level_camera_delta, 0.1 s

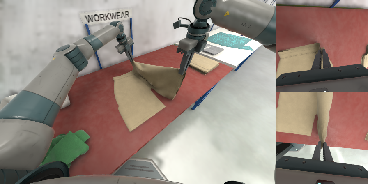R 234 280 408, 8 99 6, 80 -10 59, 10. L -54 391 735, 31 93 22, 75 -37 54, 7. Base. Head 5 47. Camera 521, 0 73 68, 100 0 0

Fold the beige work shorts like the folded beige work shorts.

R488496492502500497495 L495498498501500499501 B500500500
